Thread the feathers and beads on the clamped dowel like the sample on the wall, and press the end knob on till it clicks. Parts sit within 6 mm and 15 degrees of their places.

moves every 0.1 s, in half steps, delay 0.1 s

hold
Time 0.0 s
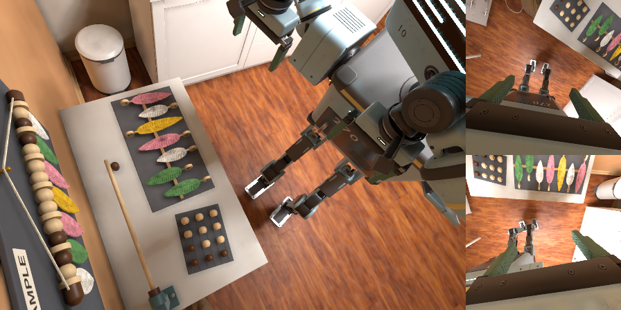C565 R543624368500600500433499574110e552590441 L594623306499600500433499574110e640588246

Le493508497
Le482522494
Le474532493
hold
hold
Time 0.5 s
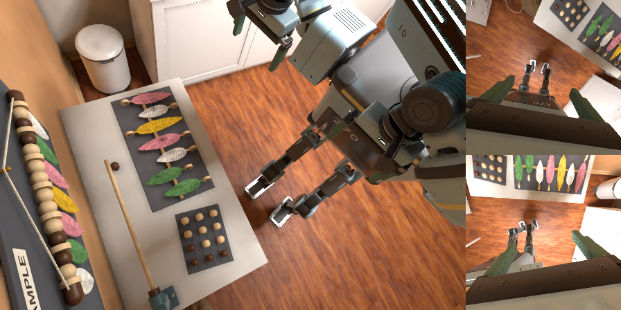C565 R543624368500600501433499574110e552590441 L594624306499600500433499574110e637592245

hold
hold
hold
hold
B501498499
B503494497
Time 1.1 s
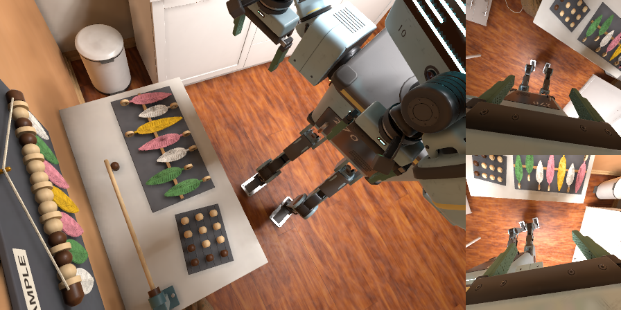C565 R543624368500600500433499574110e552590441 L594623306499600500433499574110e636593245

B506490495
B509485493
B512480490
B514475488
B516471486
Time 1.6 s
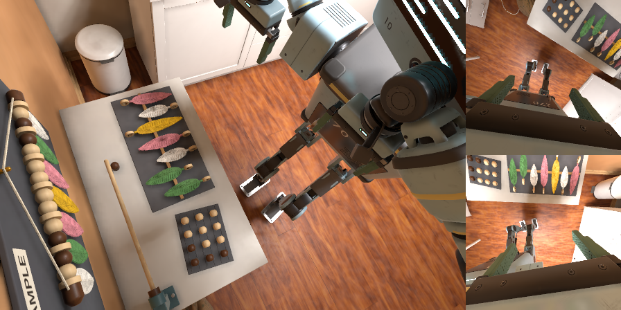C565 R535624373500600501435499576110e547590445 L584623310499600500435499576110e627593248

B518468485
B519466483
B520465483
B521463482
B521463482
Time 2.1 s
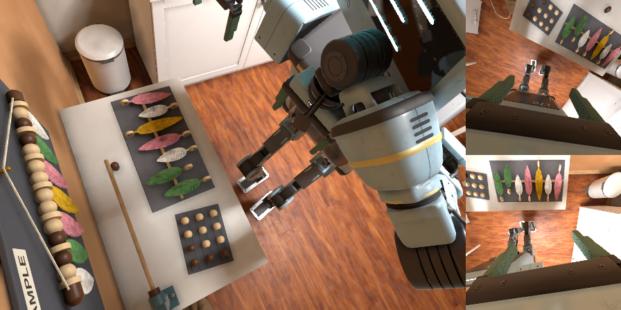C565 R516624387500600500440499580110e534590458 L562623321499600500439499580110e602593256

B521464482
B520465483
B519466484
B517469485
B516472486
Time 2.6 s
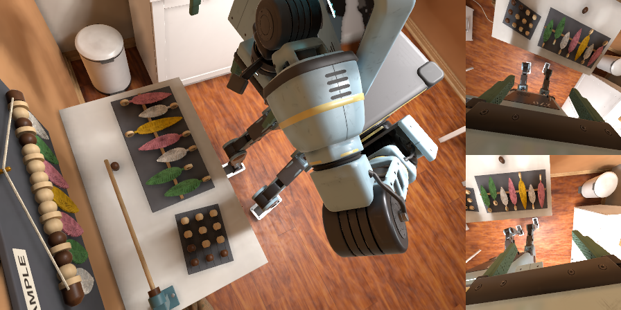C565 R497624403500600500445499584110e519590473 L538623334499600500445499583110e574593267

B514476488
B512479490
B509484492
B506489494
B503494497
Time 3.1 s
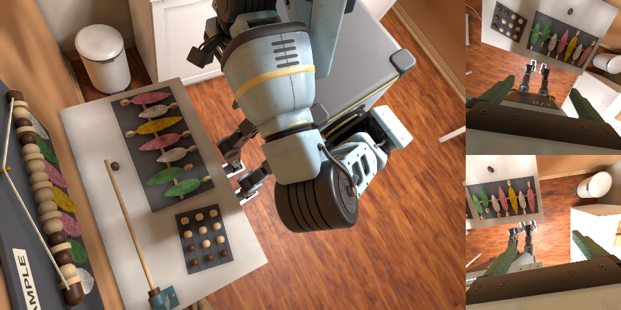C565 R486624414500600500449500586110e511590483 L525623343499600500448500586110e556593275

hold
hold
hold
hold
hold
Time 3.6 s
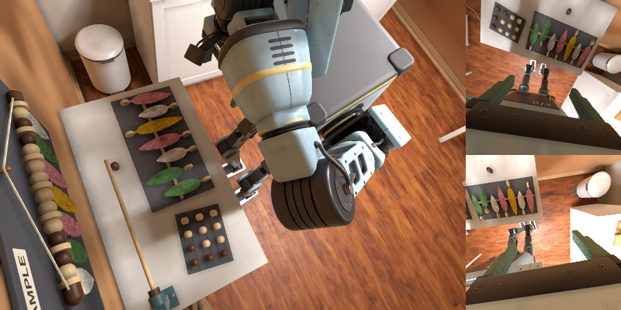C565 R486624414500600501449499586110e510590484 L525623343499600500448499586110e554593276

hold
R500500500500502500500
R498502502500506500500
R495506505498510498500
R493508508498514498500
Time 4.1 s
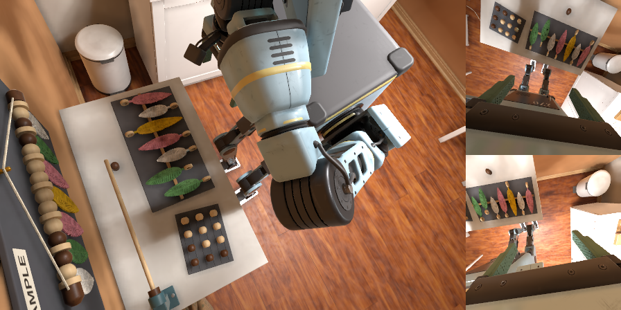C565 R486624415500600500451500587110e510590484 L524623344499600500448499586110e554593276

R492510510498520498500
R490512510498524498500
R488516513495528497500
R489518515495530497500
R487522515497534497500
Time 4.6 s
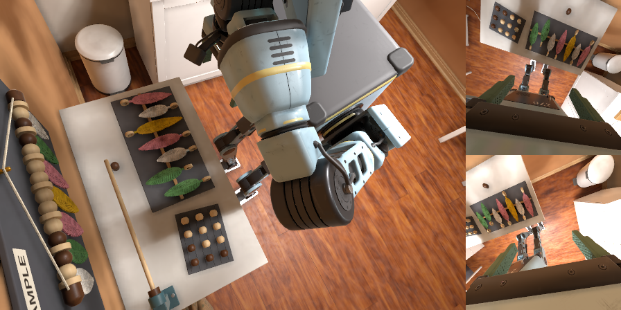C565 R483628418502600496472504596110e510595488 L524623343499600500448499586110e554593276

R487524515497538495500
R485528515495542495500
R484530514494544493500
R486534513496546491500
R486538511496548491500
